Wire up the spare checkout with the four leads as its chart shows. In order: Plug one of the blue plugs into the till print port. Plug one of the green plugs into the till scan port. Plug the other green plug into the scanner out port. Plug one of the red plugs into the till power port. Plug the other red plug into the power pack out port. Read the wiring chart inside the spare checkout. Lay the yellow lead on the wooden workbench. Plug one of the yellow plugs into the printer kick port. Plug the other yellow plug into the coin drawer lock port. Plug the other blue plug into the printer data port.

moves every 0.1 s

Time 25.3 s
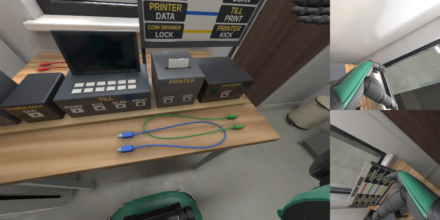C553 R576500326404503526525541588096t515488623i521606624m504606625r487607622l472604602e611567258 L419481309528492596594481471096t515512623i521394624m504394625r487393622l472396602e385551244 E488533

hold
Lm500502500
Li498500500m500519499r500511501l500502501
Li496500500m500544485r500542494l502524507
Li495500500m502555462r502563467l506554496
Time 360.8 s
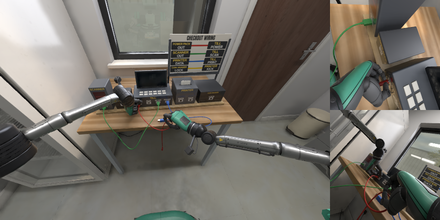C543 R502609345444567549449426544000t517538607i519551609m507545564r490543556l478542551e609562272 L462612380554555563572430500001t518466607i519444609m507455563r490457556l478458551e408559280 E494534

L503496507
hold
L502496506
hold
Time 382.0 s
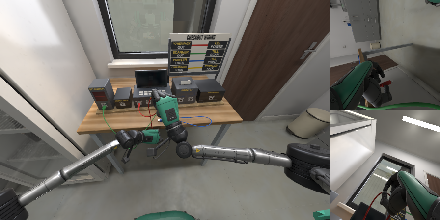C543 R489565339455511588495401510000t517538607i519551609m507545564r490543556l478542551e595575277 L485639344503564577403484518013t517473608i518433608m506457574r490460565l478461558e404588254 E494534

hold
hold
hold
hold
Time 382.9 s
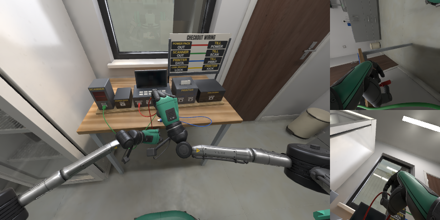C543 R489565339455511588495401510000t517538607i519551609m507545564r490543556l478542551e595575277 L485639344503564577403484518013t517473606i517433608m506457574r490460566l478461560e404588254 E494534

L500500500501500500500
L500500500503500500500
L500500500504501499500
L500500501504501499500
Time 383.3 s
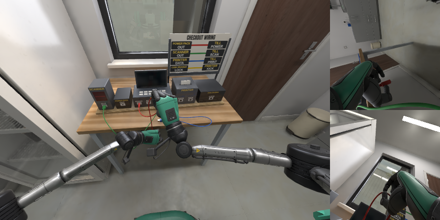C543 R489565339455511588495401510000t517538607i519551609m507545564r490543556l478542551e595575277 L485639344504561579403484518013t517473606i517433608m506457574r490460566l478461560e404588253 E494534

L500500501505501499500
L501500501505501499500
L500500500505501499500
L500500501505501500500
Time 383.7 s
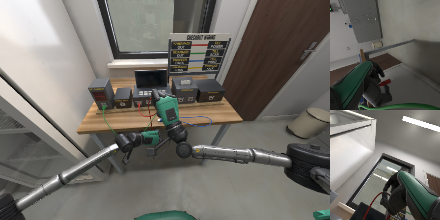C543 R489565339455511588495401510000t517538607i519551609m507545564r490543556l478542551e595575277 L485639344506555583403484518013t517473606i517433608m506457574r490460566l478461560e403589251 E494534

L500500500505500500500
L501499500503500499500
L501499500502500499500
hold
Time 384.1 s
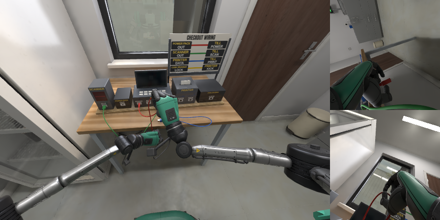C543 R489565339455511588495401510000t517538607i519551609m507545564r490543556l478542551e595575277 L486638345506552585403484517013t517473606i517433608m506457574r490460566l478461560e403589250 E494534

hold
hold
hold
hold
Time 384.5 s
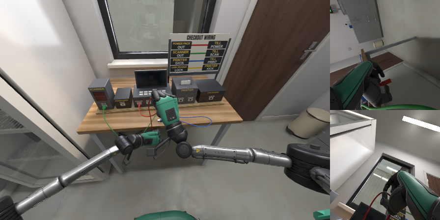C543 R489565339455511588495401510000t517538607i519551609m507545564r490543556l478542551e595575277 L486638345506551586403484517013t517473606i517433608m506457574r490460566l478461560e403589250 E494534

hold
L499500500501501500500t500495500i500505500
L499500501502501500500
L499500501503500500500i500505500
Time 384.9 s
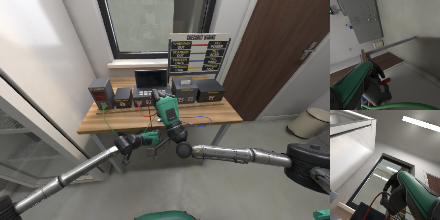C543 R489565339455511588495401510000t517538607i519551609m507545564r490543556l478542551e595575277 L486638345507550586403483518008t517469606i518437608m506457574r490460566l478461560e403589250 E494534

Li500505500
L500500500501500500500t500499500i500505500
Lt501498500i501505500
Lt501497500i501505500
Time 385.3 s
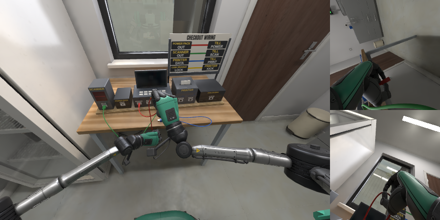C543 R489565339455511588495401510000t517538607i519551609m507545564r490543556l478542551e595575277 L485638345507549587403483517003t518468607i518442608m506457574r490460566l478461560e403589250 E494534

Lt500498500i501506500
Lt500498499i500503498
Lt500495497i501505496m500500498r500500497l501499498
Lt501491496i502507495m500500497
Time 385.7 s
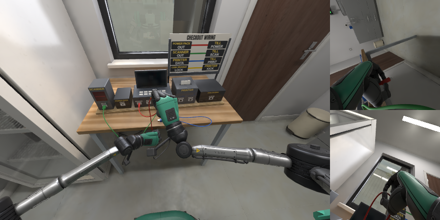C543 R489565339455511588495401510000t517538607i519551609m507545564r490543556l478542551e595575277 L485638345507549587403483517001t518467606i519444608m507457573r490459565l479461559e403589250 E494534

Lm500500497r500500497l501500497
Li501507497m500500497r500500497l501500497
Lt501493497m500500497r500500497
Lm500500497r500500497l500500498
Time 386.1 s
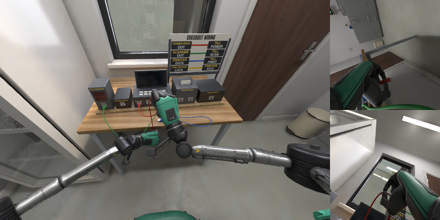C543 R489565339455511588495401510000t517538607i519551609m507545564r490543556l478542551e595575277 L485638345507549587403483517001t517466606i519444608m507457569r490460561l479461555e403589250 E494534

Lm500500497r500500497l500500498
hold
R500501500 L500494498501502502500m500500497r500499497l500499498
R499505500498499499500 L501483494502506506500
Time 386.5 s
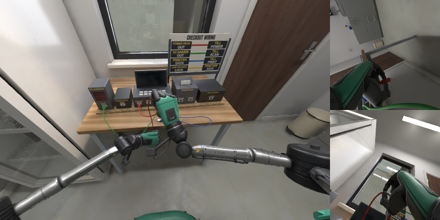C543 R489565339455511588495401510000t517538607i519551609m507545564r490543556l478542551e595575277 L485637345508548587404481519001t517466606i519444608m507457566r490459558l479460553e403589250 E494534

R498508500497498498500 L501472491504509510500e486484507
R498510500497497497500 L501466489505511513500m500499498r500499499l500499499
R498510501497497497500 L498467489505512514500
R498510501496497497500 L493472489505513514500
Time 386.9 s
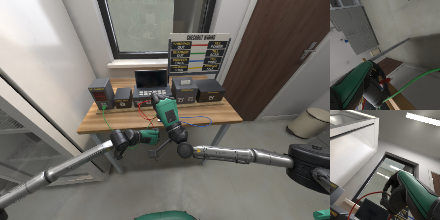C543 R488570339452517586491401514000t517538607i519551609m507545564r490543556l478542551e596574277 L485624340513544589412463531001t517466606i519444608m507456563r490458557l478459552e397583252 E494534

R497510501496497497500 L487477490505513514500m500499499r499499499l500499499
R497511501496497497500 L482482491505513514500
R497512501496497497500 L479484492505513514500
R497512501495497496500 L478485491504513514500
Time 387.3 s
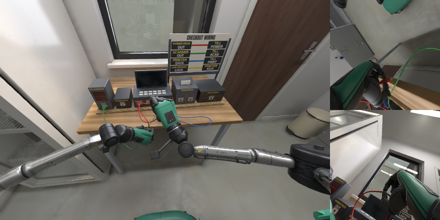C543 R487575340449524583486403519000t517538607i519551609m507545564r490543556l478542551e597574276 L479617337521541589428445542001t517466606i519444608m507455563r490457556l478458551e390573253 E494534

R497512501495497496500e502495502 L479485492505513514500
R497512501496497496500 L480485493505513514500
R497512501496497497500 L480487495505512515500
R497512501495496497500 L480488498505512515500
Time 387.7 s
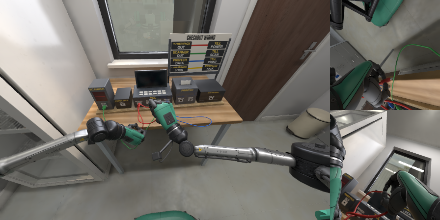C543 R485580340447531579480405524000t517538607i519551609m507545564r490543556l478542551e597573277 L471612334529539587448430549001t517466606i519444608m507455563r490457556l478458551e384565251 E494534

R497512501495496496500 L481490500505512514500
R498512501496497496500 L482491502505513514500
R497513501496497496500 L483492502505513514500e495485501
R497513501495497497500 L482492502505512515500
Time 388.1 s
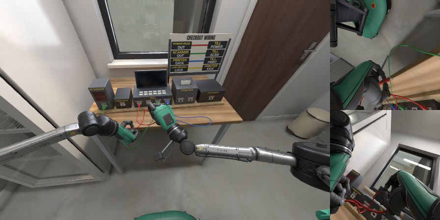C543 R484585341445539574474408529000t517538607i519551609m507545564r490543556l478542551e598572277 L464608335537539584472418550001t517466606i519444608m507455563r490457556l478458551e381560251 E494534

R497512501495497497500 L482491503505512514500
R497512501495497497500 L483493504505512514500
R497512501496496496500 L484493508505512514500
R497512501496496496500 L486496510505512515500
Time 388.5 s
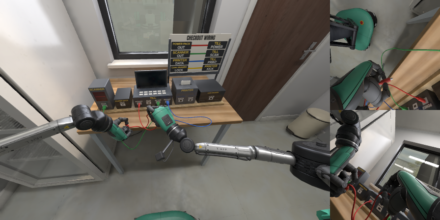C543 R483591341444546569469411533000t517538607i519551609m507545564r490543556l478542551e597572278 L457606337543541580497412547001t517466606i519444608m507455563r490457556l478458551e380556251 E494534

R497513501496497496500 L486497512505513514500
R496512501495497497500 L487498512505513514500
R496512501495497497500e498496505 L486497513505512514500
R497512502496497496500 L487497513505512515500
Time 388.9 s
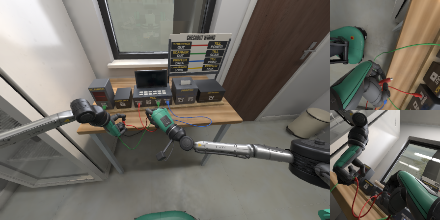C543 R481596341443552564463415538000t517538607i519551609m507545564r490543556l478542551e597571279 L452605342549544575522410538001t517466606i519444608m507455563r490457556l478458551e381554253 E494534

R497512502496496496500 L487498515505512514500
R497512501495496497500 L488500517505512514500
R497512501495497497500 L489501519506512514500
R497513501496497496500 L490503521506512514500
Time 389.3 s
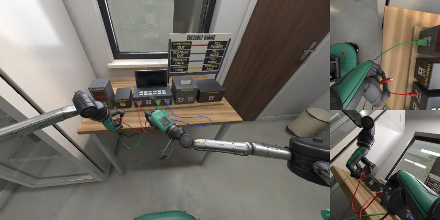C543 R480601342443559557458419541000t517538607i519551609m507545564r490543556l478542551e596570280 L447605348552549570545415526001t517466606i519444608m507455563r490457556l478458551e382553256 E494534

R497511501496497496500 L490504523505512514500
R497510501496497497500 L490504524505512515500
R497508501497498498500 L491504523505512515500
R498508501497498498500 L491504523505512514500
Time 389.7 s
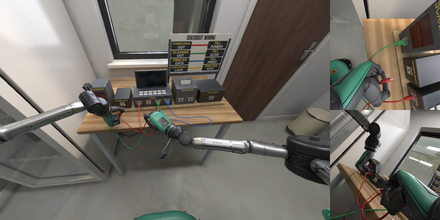C543 R479606342444564553453423543000t517538607i519551609m507545564r490543556l478542551e595570281 L444607358554555564565424510001t517466606i519444608m507455563r490457556l478458551e385554261 E494534

R498508501497498498500 L492506525505510511500
R498508501497498498500 L493512528503506507500
R498506500498498498500 L495512523502503504500
R499503500 L498507512
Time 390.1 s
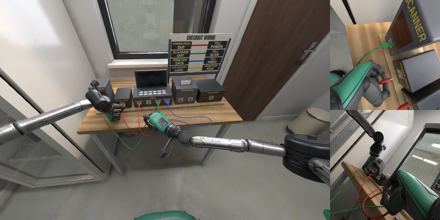C543 R478609342444567549450426544000t517538607i519551609m507545564r490543556l478542551e594570281 L441611367554557562572431502001t517466606i519444608m507455563r490457556l478458551e390555266 E494534

hold
L500499499
hold
L499500501
